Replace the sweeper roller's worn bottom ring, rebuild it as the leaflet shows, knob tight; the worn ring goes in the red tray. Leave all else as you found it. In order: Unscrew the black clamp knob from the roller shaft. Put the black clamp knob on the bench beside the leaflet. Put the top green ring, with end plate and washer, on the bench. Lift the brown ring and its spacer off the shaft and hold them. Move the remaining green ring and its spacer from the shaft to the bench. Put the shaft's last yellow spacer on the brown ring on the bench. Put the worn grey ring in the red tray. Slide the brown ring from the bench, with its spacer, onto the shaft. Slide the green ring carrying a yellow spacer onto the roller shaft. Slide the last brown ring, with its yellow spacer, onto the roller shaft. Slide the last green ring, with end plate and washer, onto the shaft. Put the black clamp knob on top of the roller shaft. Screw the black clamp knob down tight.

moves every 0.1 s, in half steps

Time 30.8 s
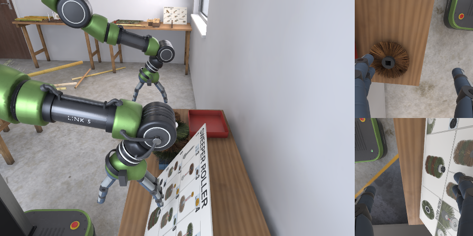C533 R475616334500600500600500504126t500425646i512574647m488574647e412530328 L471617469500600500400500496126t500575645i512426647m488426647e413523450

R496498499t500501500i500499500m500499500 L496496499t500499500i500501500m500501500
R500498514503494494500t500509500i500491500m500491500 L498496502501510496500t500491500i500509500m500509500
R504496537506482485500t500512500i500488500m500488500 L499498504499524492500t500492502i500503501m500503501
R509486570510464473500t500511500i500489500m500489500 L500490512498546486500t500487504i500510503m500510503
R512472601516448464500t500510499i500490499m500490499 L502476525497566481500t500497499i500504499m500504499
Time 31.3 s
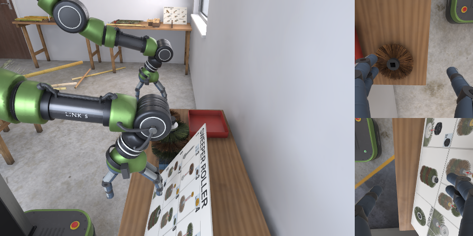C533 R477615341510599505598490517107t500437646i512561647m488561647e407533330 L472616470505600499401505514114t500564648i512434648m488434648e409527449

R518454620516434462500t500511500i500489500m500489500 L500452540499580478500t500500498i500502499m500502499
R519440626516426464500t500511500i500489500m500489500 L496428550500586476500t500502497i500500498m500500498
R519430624511420469500t500512500i500488500m500488500 L491404557504588476500t500500499
R518424620508418475500t500511500i500489500m500489500 L486386563506590477500t500488503i500510502m500510502
R514420618503416482500t500511500i500489500m500489500 L484374566510588475500t500498500i500503500m500503500
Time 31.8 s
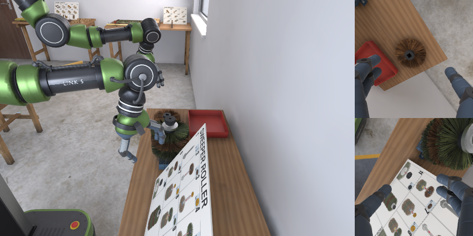C533 R482602369524594525568465565073t500454646i512544647m488544647e398538338 L472598482520598491433521571104t500560647i512439648m488439648e392539447

R512416617498414486500t500511500i500488500m500488500 L482366566512588476500t500492501i500506501m500506501
R506414616491414491500t500512500i500488500m500488500 L480362566518588476500t500504499i500497499m500497499
R502412618487414492500t500512500i500488500m500488500 L478360565522588477500t500504499
R496408615483418495500t500502500i500499500m500499500 L476360565526586476500i500497499m500497499
R492406614478420499500t500509498i500492499m500492499 L476360563528584476500t500502499
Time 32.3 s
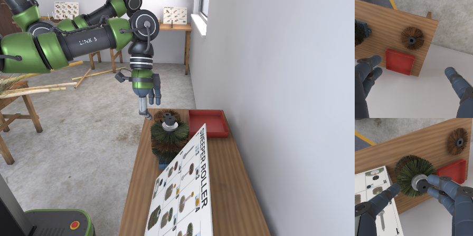C533 R483583395511595529513470594047t500468646i512531647m488531647e403532351 L468568497529595488494515599108t500563646i512438647m488438647e381544449

R487404611474424500500t500505500i500495500m500495500 L477372555526574476500
R481402610471428502500t500510498i500492499m500492499 L481396544523560481500
R475400607469434501500t500518494i500486496m500486496 L486430526516540486500
R471398605467440501500t500499500i500499500m500499500
R470406590472450500500i500503501m500503501 L496486501
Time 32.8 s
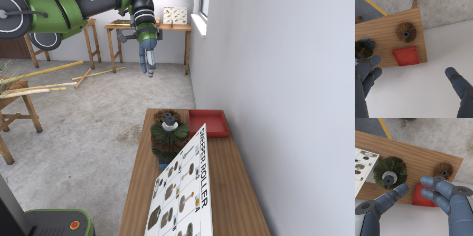C533 R478561419500600509463492592023t500480643i512521645m488521645e408516371 L465551504535593489530500595108t500563646i512438647m488438647e378544453

R473422571476464498500
R481448544484478498500
hold
R495490503
hold
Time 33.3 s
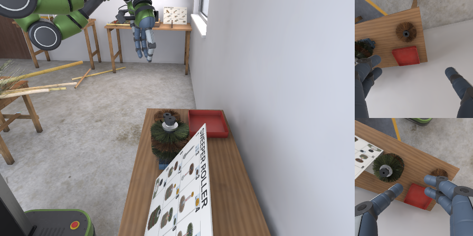C533 R476553427500600499451500587035t500473645i512525647m488525647e407508380 L465551504536593489530500595108t500563646i512438647m488438647e378544453

hold
hold
hold
hold
R493498495 L496496497
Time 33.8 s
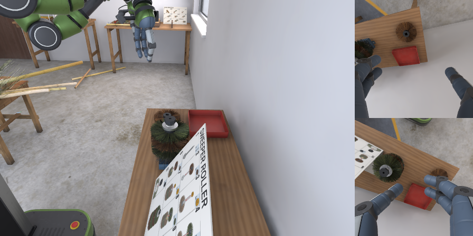C533 R476553427500600500451500587035t500473645i512525647m488525647e407508380 L465551505536593489530500595108t500563646i512438647m488438647e378544453

L495496495
R495498495
L497496495
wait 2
Lt500501500
Lt500508498i500492498m500492498
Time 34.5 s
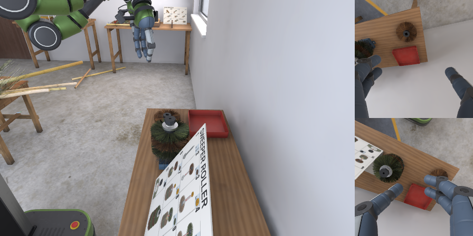C533 R475553427500600500451500587035t500473645i512525647m488525647e407508380 L465550504536593489530500595108t500563646i512438647m488438647e378544453

Lt500522493i500478493m500478493
Lt500531487i500468487m500468487
Lt500530484i500469484m500469484
Lt500521487i500479487m500479487
hold
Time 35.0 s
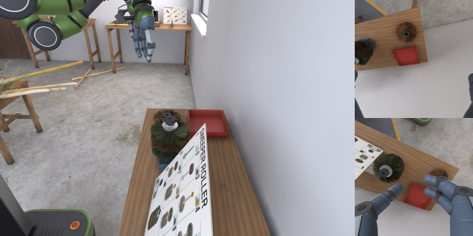C533 R475553427500600500451500587035t500473645i512525647m488525647e407508380 L465550504536593489530500595126t500599630i512402632m488402632e378544453

hold
Li500497498m500497498
Ri500502500m500502500
Rt500486503i500514503m500514503
Rt500462501i500541500m500541500
Rt500441491i500556494m500556494
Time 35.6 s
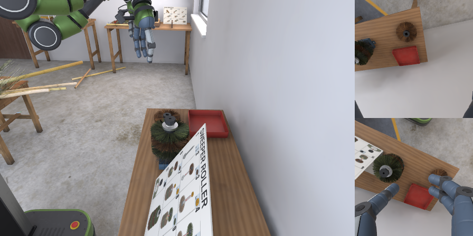C533 R475553427500600500451500587064t500459648i512540649m488540649e407508380 L465550504536593489530500595126t500603627i512398629m488398629e378544453

Rt500440480i500555485m500555485
Rt500458480i500539482m500539482
Ri500524484m500524484
Rt500492494
Ri500506495m500506495
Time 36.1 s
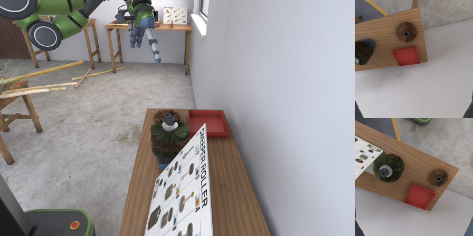C533 R475553427500600500451500587126t500398628i512600630m488600630e407508380 L465550504536593489530500595126t500603627i512398629m488398629e378544453

Rt500505503i500494503m500494503 Lt500494504i500506504m500506504
R496496497t500513509i500487509m500487509 Lt500487509i500513508m500513508
Ri500487509m500487509 L498496498i500513508m500513508
Rt500512509i500488508m500488508 Lt500489508i500512508m500512508
Rt500512508i500488507m500488507 Lt500499500i500502501m500502501
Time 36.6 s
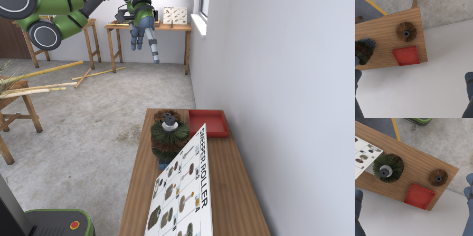C533 R475553427500600500451500587126t500410636i512587639m488587639e407508380 L465550504536593489530500595126t500591636i512411637m488411637e378544453

Rt500513508i500486507m500486507 Lt500492504i500507504m500507504
Rt500513507i500488506m500488506 Lt500496503i500504503m500504503
Rt500512504i500490503m500490503 Lt500490506i500507504m500507504
Rt500510502i500490501m500490501 Lt500483507i500512505m500512505
Rt500513501i500487501m500487501 Lt500501500i500499500m500499500
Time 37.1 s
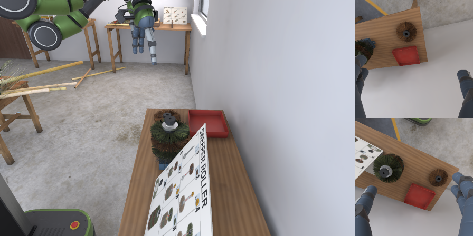C533 R475553427500600500451500587123t500429645i512569646m488569646e407508380 L465550504536593489530500595126t500579642i512420642m488420642e378544453

Rt500512500i500488500m500488500 Li500496499m500496499 B500501499
Rt500512500i500488500m500488500 B502506491
Rt500511500i500488500m500488500 Li500498499m500498499 B505516476
Rt500511500i500488500m500488500 B508527458
Rt500511500i500488500m500488500 L501502504 B511536444
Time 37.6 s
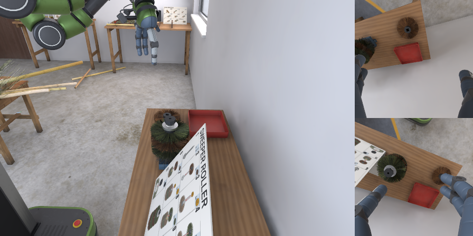C533 R479552422500600500457500590087t500447646i512551647m488551647e408508382 L473549500535593487536500593126t500585640i512416641m488416641e385544456

Rt500511500i500488500m500488500 B513542435
Rt500511500i500488500m500488500 B514545432
R498498498t500512500i500489500m500489500 B514544433
Rt500505500i500495500m500495500 B513539439
Rt500505500i500496500m500496500 B511532449
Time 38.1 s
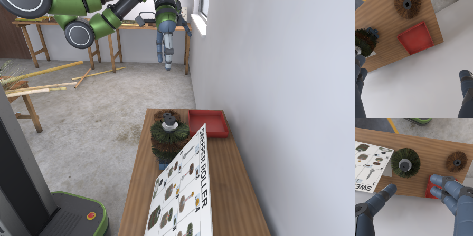C533 R494553410500600499479500598055t500463646i512535647m488535647e415508385 L507550487531593478557500582126t500585640i512416641m488416641e409544463

B507522465
R493496493 B503510483
Rt500504499i500497499m500497499
Rt500501500i500499500m500499500
hold
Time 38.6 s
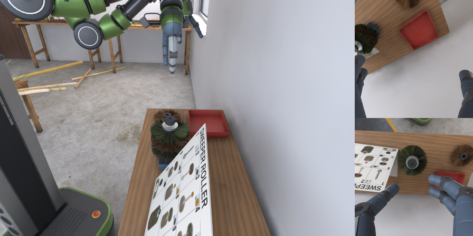C533 R497552404500600500485500599049t500467645i512532646m488532646e416509385 L514550480529593477562500578126t500585640i512416641m488416641e415544463

Ri500501500m500501500
hold
hold
hold
hold
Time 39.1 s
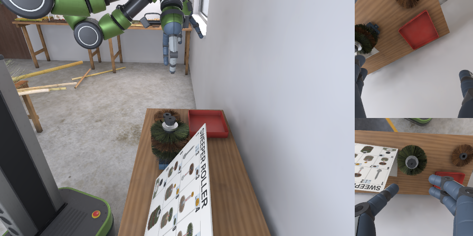C533 R497553405500600500485500599050t500466646i512533646m488533646e416508385 L515550480529593477562500578126t500585640i512416641m488416641e416544463

hold
R493498497 L495498497
R496508499e504502501 L498508498e504508501
R498524500e504518501 L498524500e504524501
R498540500e504536501 L498540500e504540501
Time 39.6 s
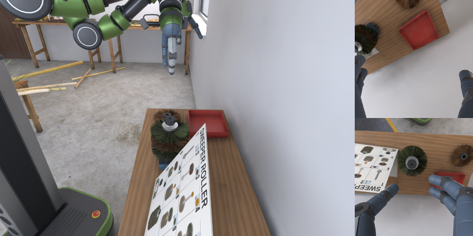C533 R497554404500600500485500599050t500466646i512533646m488533646e416510385 L515552480529593477562500578126t500585640i512416641m488416641e416546463

R498554498e502546502 L498554500e500550500
R498560498e502548500 L498560498e498552498
R495558497e502548500 L495558497e498552498
R495552497e502546500 L495552497e500550500
R495548497e504546501 L496548499e502548502
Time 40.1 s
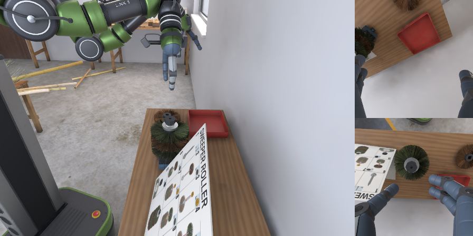C533 R497567404500600500485500599050t500466646i512533646m488533646e416521385 L515564480529593477562500578126t500585640i512416641m488416641e415557463

R496548499e504544501 L498546498e504548501
R498548498e504544501 L498546498e504548501
R498546498e504544501 L498546498e504548501
R498546498e504544501 L498546498e504548501
R496546499e502546502 L498546498e504550501
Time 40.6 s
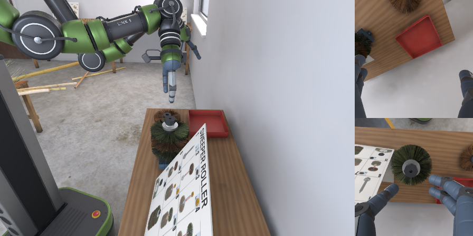C533 R497578404500600500485500599050t500466646i512533646m488533646e416532385 L515575480529593477562500578126t500585640i512416641m488416641e415568463

R496548499e502548502 L496548499e504550501
R496544499e504548501 L496544499e506550501
R495532497e504540501 L496532499e509544502
hold
R498504498
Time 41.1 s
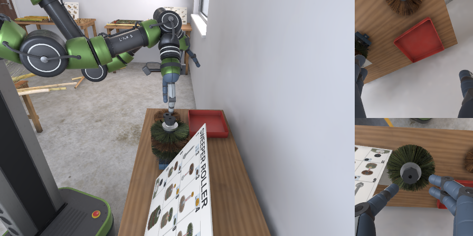C533 R497586404500600500485500599050t500466646i512533646m488533646e416542385 L515584480529593477562500578126t500585640i512416641m488416641e416578463

L498498498
hold
hold
hold
R498514490500510500500
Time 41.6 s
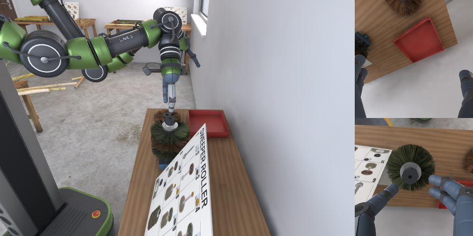C533 R497587404500600500485500599050t500466646i512533646m488533646e416542385 L515584480529593477562500578126t500585640i512416641m488416641e416578463

R497532484500518500500
R496550482500520500500
R497560486500514500500
R498554492
R497544497t500505499i500496500m500496500
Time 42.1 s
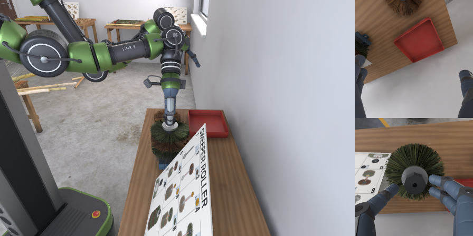C533 R497598402499600500496500600050t500466646i512533646m488533646e417541384 L515584480529593477562500578126t500585640i512416641m488416641e416578463

R496526499t500512499i500489500m500489500
Rt500512500i500489500m500489500
R496504499t500504500i500496500m500496500
Rt500505498i500497499m500497499
Rt500515494i500490497m500490497
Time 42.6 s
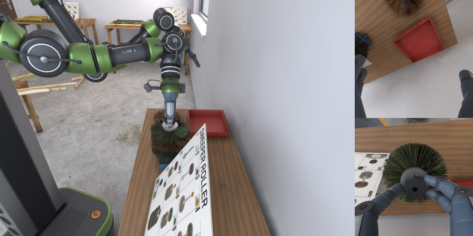C533 R497600402500600500496500600033t500475645i512524646m488525646e417541384 L515584480529593477562500578126t500585640i512416641m488416641e416578463

Rt500525489i500482494m500482494
Ri500482494m500481494
Rt500525490i500480493m500479493
hold
R495498497500494500500
R498498498500454500500t500524490
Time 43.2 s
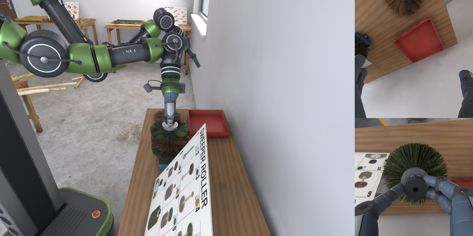C533 R497600402500600500495500600030t500477644i512524646m488524646e417542384 L515584480529593477562500578126t500585640i512416641m488416641e416578463

R498498498502410500500
R496498499500376498500
R496498499500366498500
R496498499500362498500
R498498498500362498500t500521492i500482494m500482494
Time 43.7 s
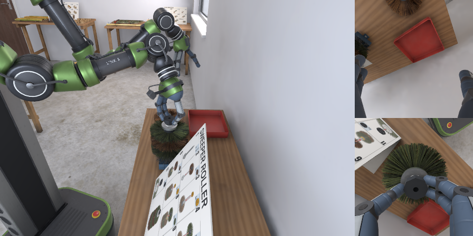C533 R497600402499600500423499564029t500477644i512524646m488524646e406558378 L515584480529593477562500578126t500585640i512416641m488416641e416578463

R498498498502362498500t500518494i500485495m500485495
R498498498502370498500t500512496i500489497m500490497
R500498498502406498500t500504499i500496499m500496499
R500498498502458498500t500499500i500501500m500501500
R498498498502528500500t500499500i500502500m500502500
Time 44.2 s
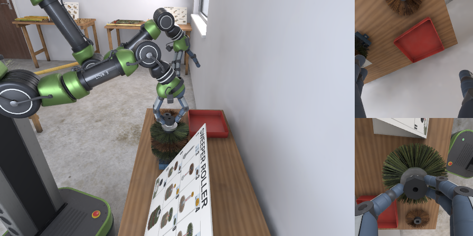C533 R497600402500600499401500488032t500475644i512525646m488524646e400564372 L515584480529593477562500578126t500585640i512416641m488416641e416578464

R496498499502586500500t500498500i500503500m500503500
R496498499500622500500t500497500i500504500m500504500
R498498500500634498500m500503500
R498496498498638498500
R498496498498638498500t500497501i500496500m500496500
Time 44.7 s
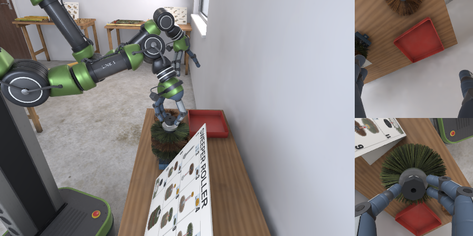C533 R497601402499600501423499564041t500471644i512529646m488529646e405558378 L515584480529593477562500578126t500585640i512416641m488416641e416578463

R498496498498638500500
R498496498498630500500t500498501
R497496497498592500500t500502500i500499500m500499500
R497496497498542500500t500512498i500494499m500494499
R497498497500470500500t500504500i500499500m500499500
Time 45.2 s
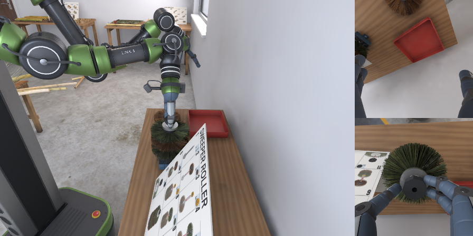C533 R497600402500600500494500600035t500472645i512524646m488524646e417542384 L515584480529593477562500578126t500585640i512416641m488416641e416578463

R496496499502412500500i500501500m500501500
R496498499502376500500t500505499i500496499m500496499
R496498499500364498500t500512497i500490498m500491498
R497498497500364498500t500514495i500489497m500489497
R498498498500362498500i500489498m500489498
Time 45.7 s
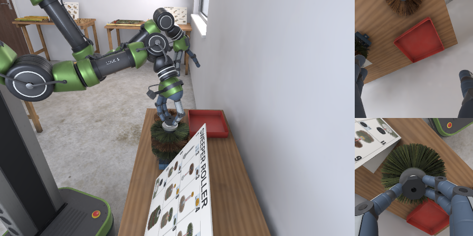C533 R497600402499600500423499563031t500475645i512522646m488523646e406558378 L515584480529593477562500578126t500585640i512416641m488416641e416578463

R498498498500362498500t500512497i500491498m500490498
R500498498502370498500t500508498i500494499m500493499
R500498498502408498500t500503499i500498499m500498499
R500498498502460498500t500499500i500501500m500501500
R498498498502530498500t500498500i500502500m500502500
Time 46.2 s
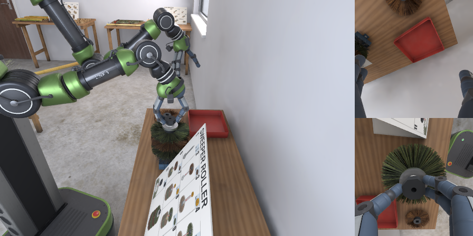C533 R497600402500600499401499488033t500474645i512523646m488524646e401564372 L515584480529593477562500578126t500585640i512416641m488416641e416578464

R496498499502586500500t500497500i500503500m500503500
R496498499502622500500t500496500i500505500m500504500
R498498498500634500500i500504500
R498498498498638498500
R498498498498638498500t500503500i500496500m500496500
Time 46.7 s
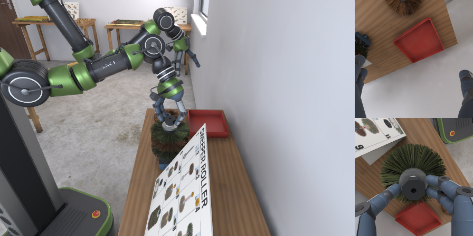C533 R497600402499600501423499564042t500469645i512528646m488528646e405558378 L515584480529593477562500578126t500585640i512416641m488416641e416578463

R498496498498638498500
R498496498498630500500t500504500
R497494497498592500500t500504500
R497496497498542500500i500498500m500497500
R497498497500470500500t500509498i500493498m500492498
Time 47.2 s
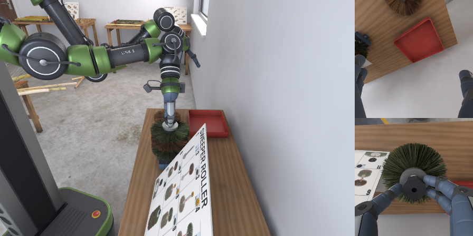C533 R497600402500600500494500600034t500474645i512524646m488525647e417543384 L515584480529593477562500578126t500585640i512416641m488416641e416578463

R498498498500412502500t500514495i500488496m500487496
R496498499500376500500t500511496i500489497m500490497
R496496499500366500500t500510497m500490497
R498496498500364498500t500509498i500491498m500491498
R498496498500362498500
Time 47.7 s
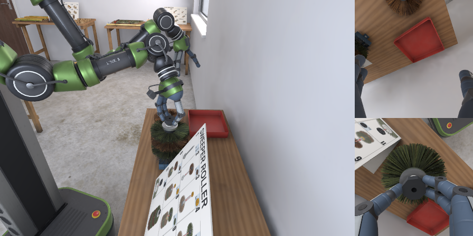C533 R497600402499600500423499564031t500475644i512523646m488523646e406558378 L515584480529593477562500578126t500585640i512416641m488416641e416578463

R498496498502362498500t500509498i500492498m500492498
R498496498502370498500t500508498i500493498m500493498
R500496498503408497500
Ri500494499m500494499
Rt500507499
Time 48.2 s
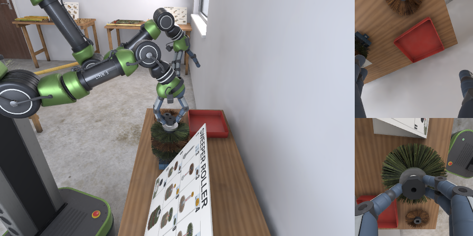C533 R497600402500600500401500488031t500475645i512523646m488523646e400564371 L515584480529593477562500578126t500585640i512416641m488416641e416578463

Rt500505499i500495499m500495499
Rt500503499i500496499m500496499
Rt500503499i500497499
Rm500497499
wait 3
R498496498500498500500t500502500i500498500m500498500
R498496498500504500500t500499500i500499500m500499500
R498498498500544500500t500498500i500502500m500502500
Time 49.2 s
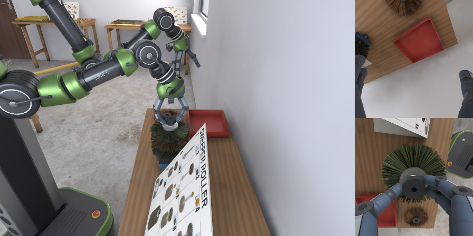C533 R497600402500600500401500489034t500473645i512524647m488524647e401564371 L515584480529593477562500578126t500585640i512416641m488416641e416578463

R498498498500590500500t500497500i500503500m500503500
R496498499498622500500t500496500i500504500m500504500
R498498498498634500500t500495500i500506500m500506500
R498498498498638498500t500497500
R498498498498638498500t500504501i500496500m500495500
